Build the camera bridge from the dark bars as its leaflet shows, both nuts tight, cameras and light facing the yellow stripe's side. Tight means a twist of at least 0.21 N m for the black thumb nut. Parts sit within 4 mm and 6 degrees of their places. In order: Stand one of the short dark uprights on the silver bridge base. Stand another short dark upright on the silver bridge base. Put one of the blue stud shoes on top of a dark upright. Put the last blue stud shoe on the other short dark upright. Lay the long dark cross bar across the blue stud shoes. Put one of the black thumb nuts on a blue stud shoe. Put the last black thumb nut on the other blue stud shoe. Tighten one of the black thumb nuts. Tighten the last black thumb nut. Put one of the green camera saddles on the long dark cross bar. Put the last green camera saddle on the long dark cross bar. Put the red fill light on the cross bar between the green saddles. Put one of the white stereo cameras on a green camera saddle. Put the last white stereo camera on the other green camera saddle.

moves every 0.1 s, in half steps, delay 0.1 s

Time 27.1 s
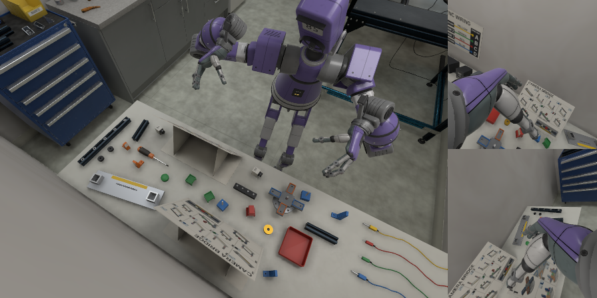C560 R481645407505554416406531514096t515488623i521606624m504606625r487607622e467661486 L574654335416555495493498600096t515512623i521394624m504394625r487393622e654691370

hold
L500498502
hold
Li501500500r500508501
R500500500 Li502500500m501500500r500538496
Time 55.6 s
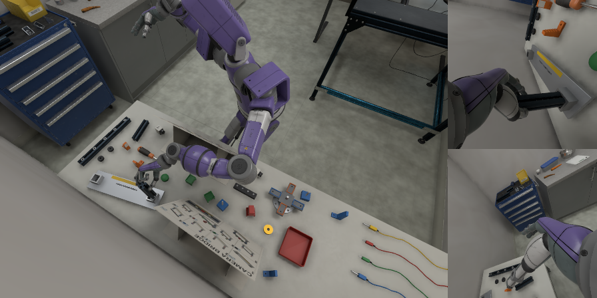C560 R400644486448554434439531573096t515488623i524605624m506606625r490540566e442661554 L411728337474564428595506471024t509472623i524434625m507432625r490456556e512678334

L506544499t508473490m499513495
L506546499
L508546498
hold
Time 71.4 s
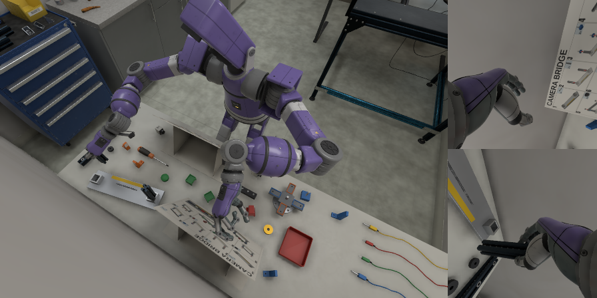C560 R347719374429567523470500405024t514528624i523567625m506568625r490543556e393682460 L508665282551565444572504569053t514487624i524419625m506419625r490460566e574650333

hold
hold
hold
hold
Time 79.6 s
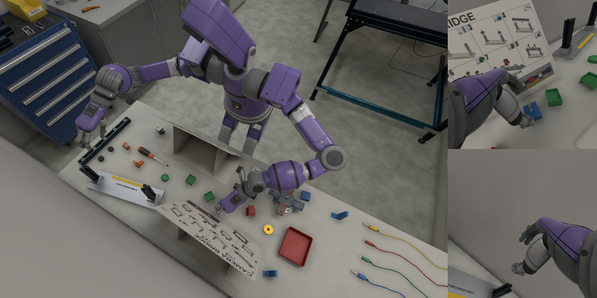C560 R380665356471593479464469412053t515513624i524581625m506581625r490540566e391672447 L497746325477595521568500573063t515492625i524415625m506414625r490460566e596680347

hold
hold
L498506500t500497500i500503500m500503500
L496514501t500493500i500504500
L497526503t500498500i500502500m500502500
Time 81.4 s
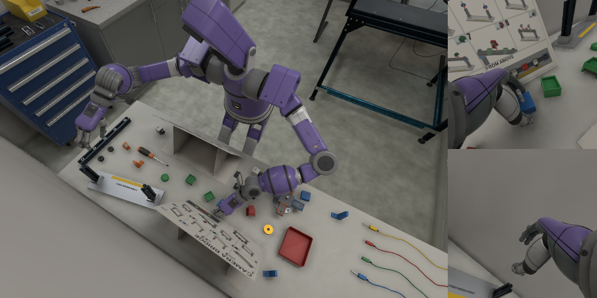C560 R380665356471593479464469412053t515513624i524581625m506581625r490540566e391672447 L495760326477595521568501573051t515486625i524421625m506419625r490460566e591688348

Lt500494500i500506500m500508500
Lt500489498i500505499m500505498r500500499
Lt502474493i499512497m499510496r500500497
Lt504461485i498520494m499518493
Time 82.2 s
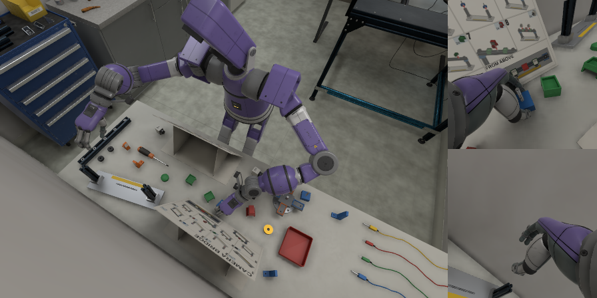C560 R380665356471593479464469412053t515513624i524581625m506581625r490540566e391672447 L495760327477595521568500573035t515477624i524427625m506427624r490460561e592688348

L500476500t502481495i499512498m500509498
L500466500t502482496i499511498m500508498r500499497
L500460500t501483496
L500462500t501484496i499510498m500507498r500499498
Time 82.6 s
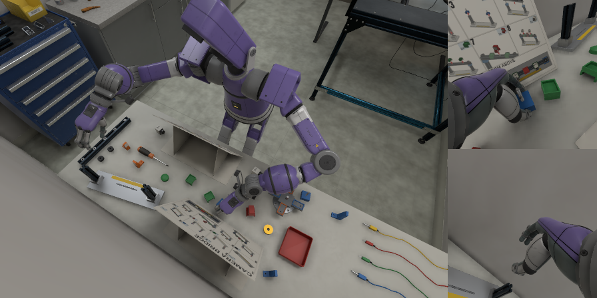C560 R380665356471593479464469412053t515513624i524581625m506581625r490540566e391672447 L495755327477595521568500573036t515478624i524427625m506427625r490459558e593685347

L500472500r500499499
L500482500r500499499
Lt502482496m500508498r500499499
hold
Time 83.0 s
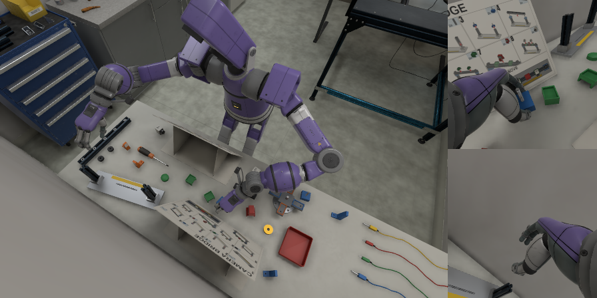C560 R380665356471593479464469412053t515513624i524581625m506581625r490540566e391672447 L495749327477595521568500573036t515478624i524427625m506427625r490458556e594683347

Lt502481495i499511497
hold
L500498500
L494488500500498500500t502480495
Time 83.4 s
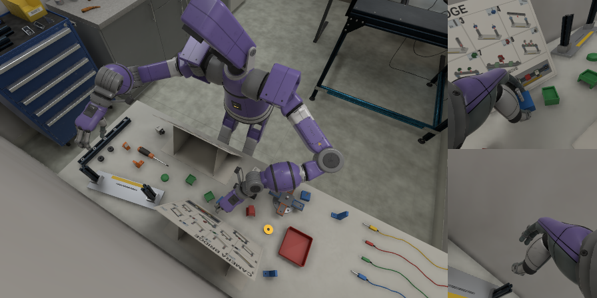C560 R380665356471593479464469412053t515513624i524581625m506581625r490540566e391672447 L495749327477595521568500573035t515478624i524428625m507427625r490457556e594683347

L486474502t502479495m499509498
L472452503500496500500
L460430504500494500500
L450412505500492500500e464484472
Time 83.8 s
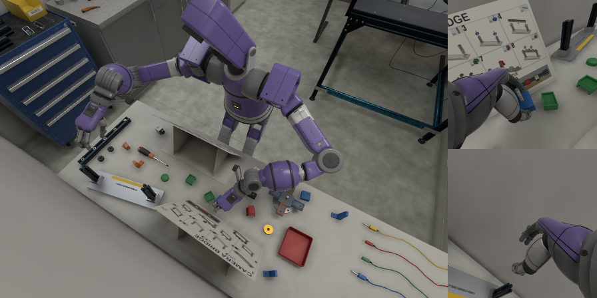C560 R380665356471593479464469412053t515513624i524581625m506581625r490540566e391672447 L489739327476595520566500575035t515478624i524427625m506427625r490457556e591682345

L442404507500490500500t502477493i498513497m500510497e452482467
L434406509500490500500t502474492i498514497m500511496e437486465
L428418508500490500500t503471490i498516496m500513495e425490464
L418444509500488498500t503471491m500513496
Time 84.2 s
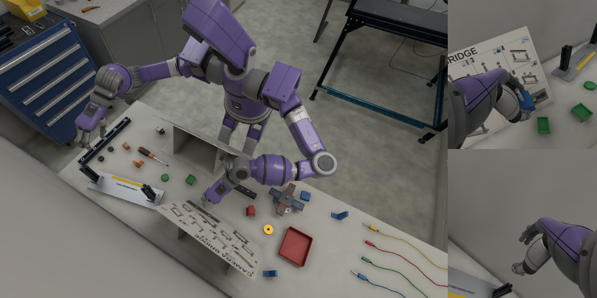C560 R380665356471593479464469412053t515513624i524581625m506581625r490540566e391672447 L477721329475595519561500580035t515477624i523427625m506427625r490457556e578679337

L404466510500484500500t503472491
L391488511498482500500m499512496
L388502512498482500500t502474492i499515497e372512494
L380506514500482500500t502475493i499514497m499511497e367508503
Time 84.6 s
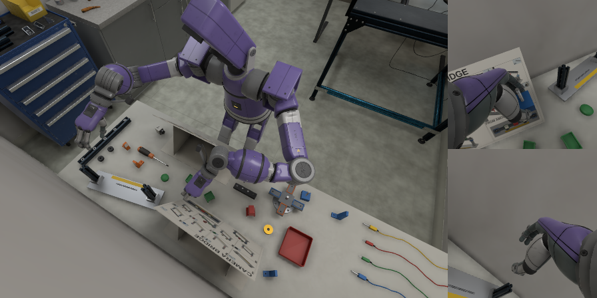C560 R380665356471593479463469412053t515513624i524581625m506581625r490540566e391672447 L456715331473595516551500586035t515477624i523427625m506427625r490457556e552681333

L379506512498482500500t502476493m500510497e368506515
L381508512498482500500t502477493i499513497e371504527
L386508513498482500500t502478494e377498536
L396508512498482500500t502479494i499512497m500509497e389494543
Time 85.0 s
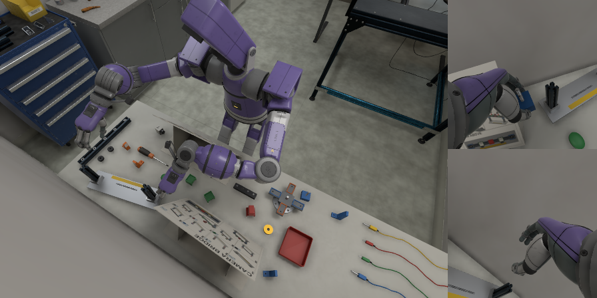C560 R380665356471593479463469412053t515513624i524581625m506581625r490540566e391672447 L430717333472595512539500592035t515477624i524427625m506427625r490457556e524682338

L407506509499484502500e404490545
L434504507499490502500
L460504504498494500500
L481502499t502477493i498513497m499510497
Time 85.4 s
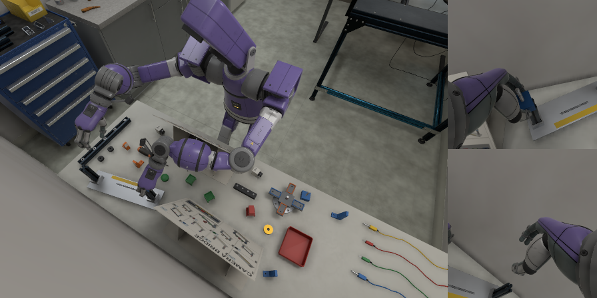C560 R380665356471593479463469412053t515513624i524581625m506581625r490540566e391672447 L412718336471595509529500596035t515477624i524427625m507427625r490457556e508680346

Lt501484496i499509498m499507498r500499500
hold
Li499510498
Lt502482496
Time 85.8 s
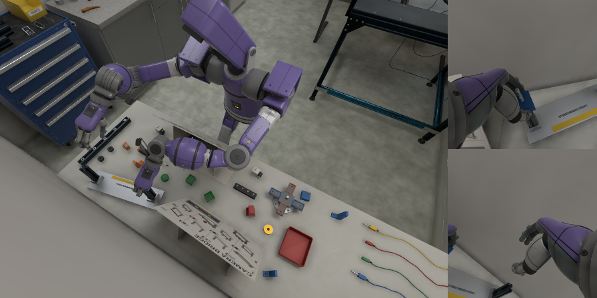C560 R380665356471593479464469412053t515513624i524581625m506581625r490540566e391672447 L411718335471595508529501596036t515478624i523427625m506427625r490456556e507680347

L500502500t502481495i499511498m500508498
L498504500t502477494i499514497m500511497
L496508501500498498500
L496512501
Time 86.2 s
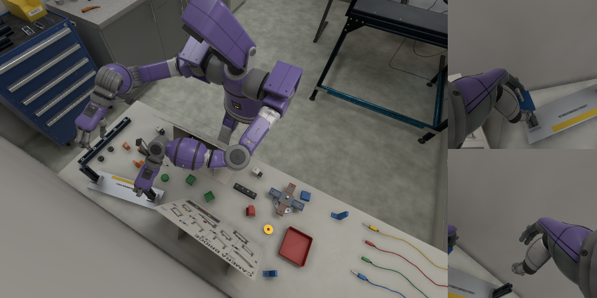C560 R380665356471593479464469412053t515513624i524581625m506581625r490540566e391672447 L410719335471595508528501596035t515478624i524428625m506427625r490456556e507680347

L496512501
L496512501500500498500e496492501
L498512500t502478495i499512498m500509498e497488497
L498510500e500492498
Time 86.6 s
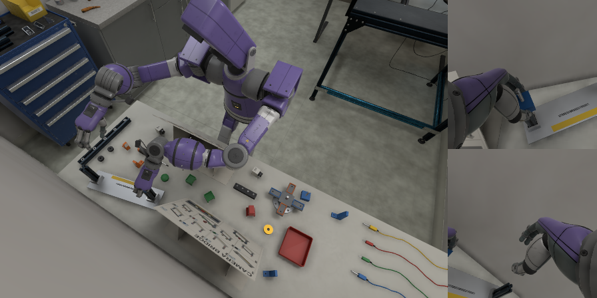C560 R380665356471593479464469412053t515513624i524581625m506581625r490540566e391672447 L410722335472596507528501596035t515478624i524428625m507427625r490456556e506679348

L500508500t502479495e501498498
L500506500i498512497e502500500
L500506500t502481495i498511497m499508498e502502500
Lt502479495i498512497m499509498
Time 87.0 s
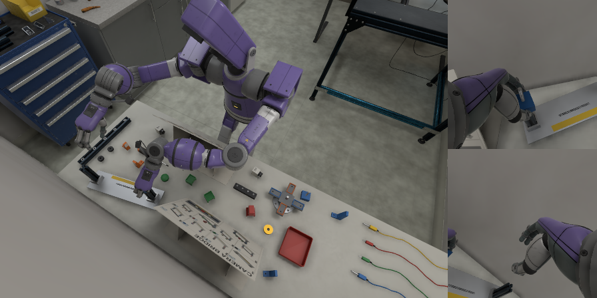C560 R380665356471593479464469412053t515513624i524581625m506581625r490540566e391672447 L410723335472596507528501596035t515478624i524428625m507427625r490456556e506679347

Lt502477494i499513497m499510498
Lt502476493m500511497
L500502500i499514497
L500506500
L500512500
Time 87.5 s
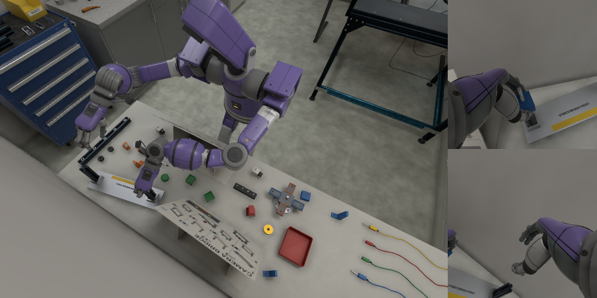C560 R380665356471593479464469412053t515513624i524581625m506581625r490540566e391672447 L410723335472596507528501596035t515478624i524428625m507428625r490456556e506679347

L500516500
L500520500t502477494i498513497m499509498
L499512502
L499506502t503478495i498512497
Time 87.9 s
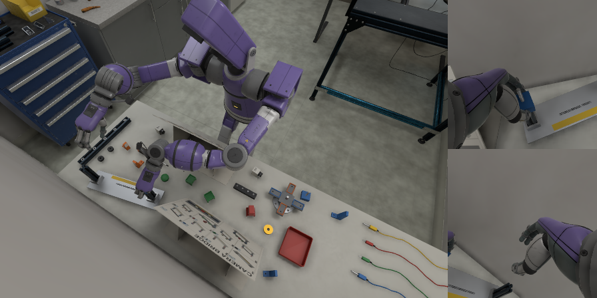C560 R380665356471593479464469412053t515513624i524581625m506581625r490540566e391672447 L410726335472596507528501596035t514478624i524428625m507427625r490456556e506680348

Lt504479495
L498506500
Lm500509498
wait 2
L499504502
L499502502t503483496i499509498m500507498
Lt501494499i500503499m500503499
Lt500501500i500499500m500499500
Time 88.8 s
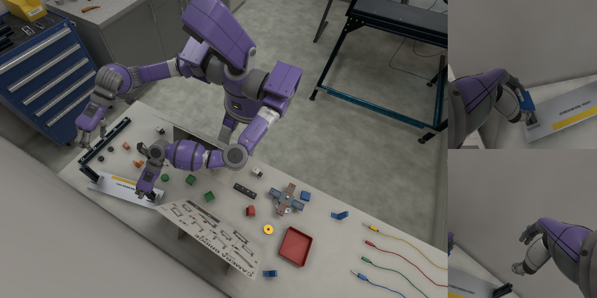C560 R380665356471593479464469412053t515513624i524581625m506581625r490540566e391672447 L410726335472596507528501596037t514479624i523427625m507427625r490456556e506680348

Lt500501500i500499500m500499500
Lt500502500i500498500m500498500
L498500500t500502500i500498500m500498500
Lt500506500i500495500m500495500r500501502
Li500495500m500495500r500502505
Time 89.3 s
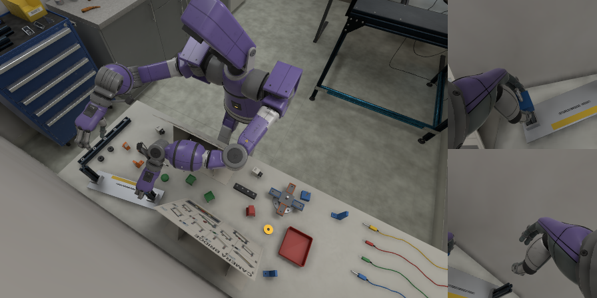C560 R380665356471593479464469412053t515513624i524581625m506581625r490540566e391672447 L410726336472596507528501596042t514481624i523425625m507424625r490456556e506680348

Lt501504500m500497500r500501505
Lr500501505
Lr500501505
hold
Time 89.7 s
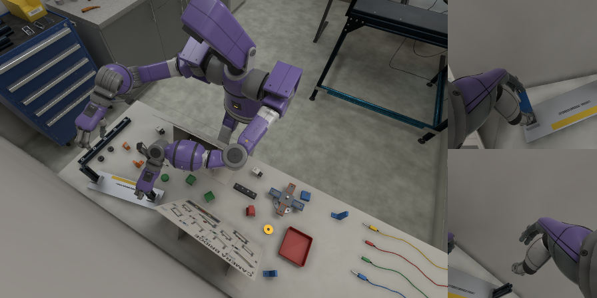C560 R380665356471593479464469412053t515513624i524581625m506581625r490540566e391672447 L410726336472596507528501596051t515486624i523420625m507420625r490459563e506680348

Lr500501503
hold
hold
L502494500t500503500i500497500m500497500
L502486500
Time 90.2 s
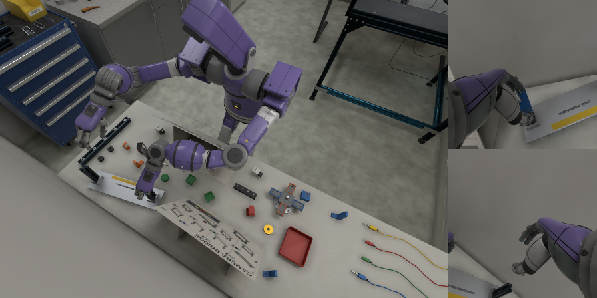C560 R380665356471593479464469412053t515513624i524581625m506581625r490540566e391672447 L410726336472596507528501596051t515486624i523420625m507420625r490460566e506680348

L506472499
L510460498t500499500i500501500m499501500
L521444495499498502500t500499500
L533434492497496503500m500501500e530472474
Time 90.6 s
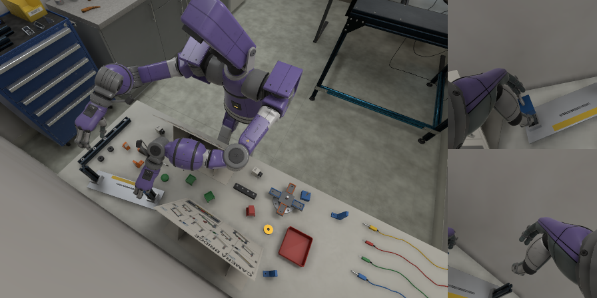C560 R380665356471593479464469412053t515513624i524581625m506581625r490540566e391672447 L411719335472596507528501596055t515488624i523418625m506418625r490460566e508677345

L548426488495494505500e543466466
L561424482491494506500e553468464
L573422479489492507500e563474463
L579420478489490507500e565472465
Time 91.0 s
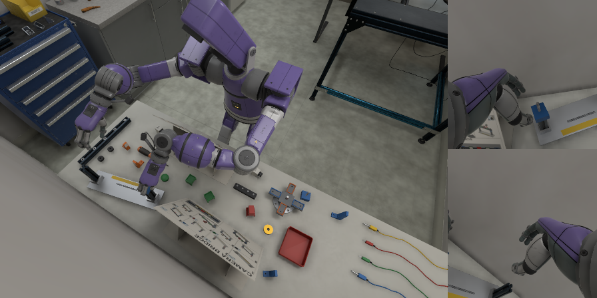C560 R380665356471593479464469412053t515513624i524581625m506581625r490540566e391672447 L423702332467594500523508597054t515488624i523419625m507419625r490460566e519671337

L583424479489490507500e568470468
L585428478489490507500e570472474
L591430475487488507500e575474479
L592434474487488507500e576476483
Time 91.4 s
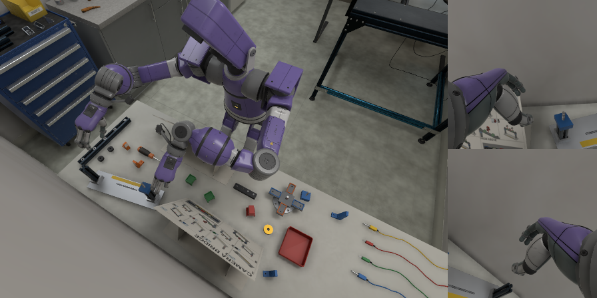C560 R380665356471593479464469412053t515513624i524581625m506581625r490540566e391672447 L441686326461592489515517597054t515488624i523419625m507419625r490460566e535665332

L594440474487488507500e581478485
L597448475485488508500e584482491
L600452472485488508500e590486497
L600460472485488508500e594490503
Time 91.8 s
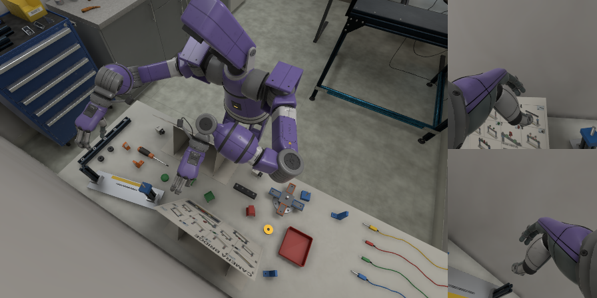C560 R380665356471593479464469412053t515513624i524581625m506581625r490540566e391672447 L461673320457587476505529596054t515488624i523419625m507419625r490460566e553661329

L604470471484486508500e598492512
L604476471483486506500
L596482473485488506500
L581492479487490505500
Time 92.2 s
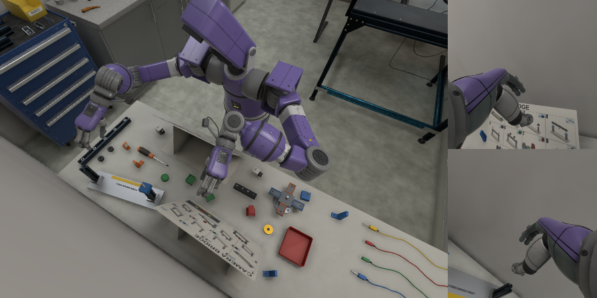C560 R380665356471593479464469412053t515513624i524581625m506581625r490540566e391672447 L484666314455580462494540591054t515488624i523419625m507419625r490460566e575660333

L556496486491492504500
L532498490494496501500
L515500494
L504500499500498500500
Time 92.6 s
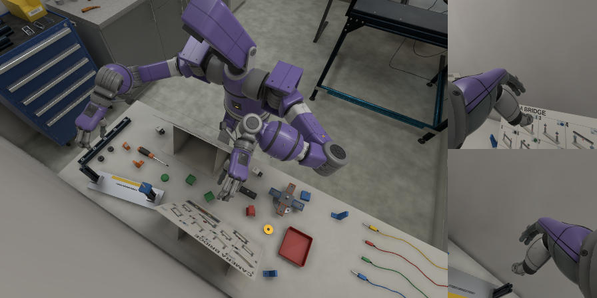C560 R380665356471593479464469412053t515513624i524581625m506581625r490540566e391672447 L495665310455577455488546588054t515488624i523419625m507419625r490460566e585661337

hold
hold
hold
B498502501
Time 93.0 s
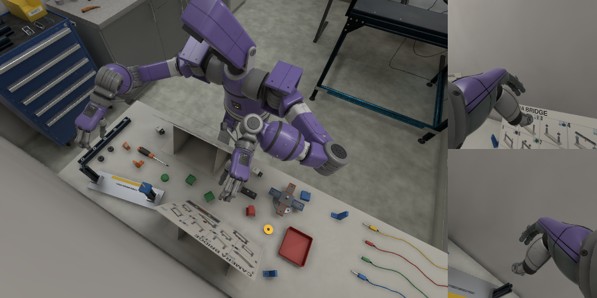C560 R380665356471593479464469412053t515513624i524581625m506581625r490540566e391672447 L495665311455577454488545588054t515488624i523419625m507419625r490460566e584661337

B494507503
B490512505
B486517508
B482521510
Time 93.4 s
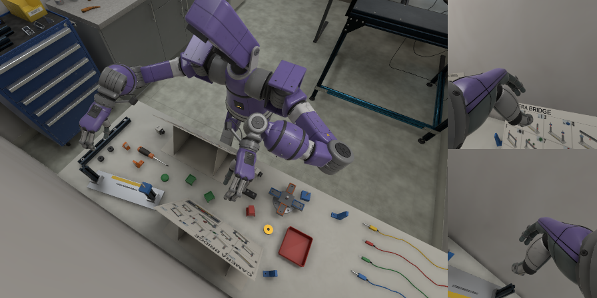C560 R387665355471593478465469412053t515513624i524581625m506581625r490540566e397672446 L502665311455577454486545588054t515488624i523419625m507419625r490460566e591661339

B479524512
B476528513
L502500500 B473531514
B471533515
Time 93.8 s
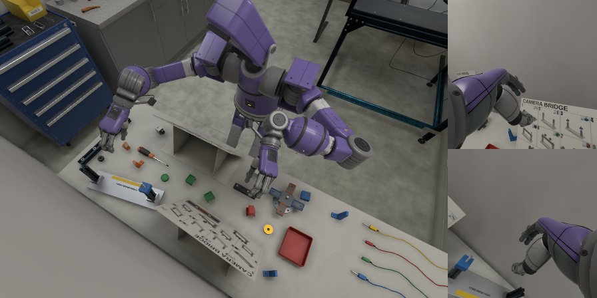C560 R409665353472593477469469410053t515513624i524581625m506581625r490540566e412672444 L526665314457577452483545587054t515488624i523419625m507419625r490460566e611661345

B469535517
B468536518
B468537518
B468536517
